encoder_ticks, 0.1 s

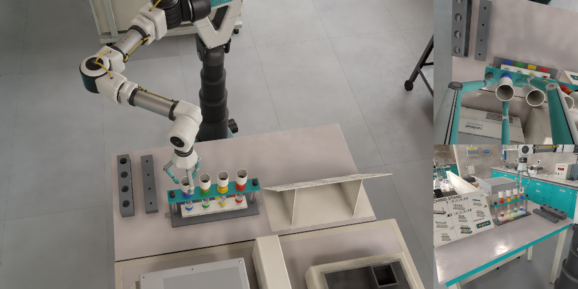R joints 95 63 -95 104 89 -88 -14, 569 -382 242, 3 -2 -100, 57 82 0, 52, tips 0 -32 199, 28 17 199, -28 16 199. Torso joints 491. Base. Camera 1296 -630 1624, -50 25 -83, 44 90 1
3124,2762,965,3230,3066,1048,1888,52,0,-32,199,28,17,199,-28,16,199,491,0,0,2048

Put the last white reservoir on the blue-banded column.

3129,2763,968,3230,3071,1041,1887,53,0,-33,199,29,17,199,-29,16,199,491,0,0,2048
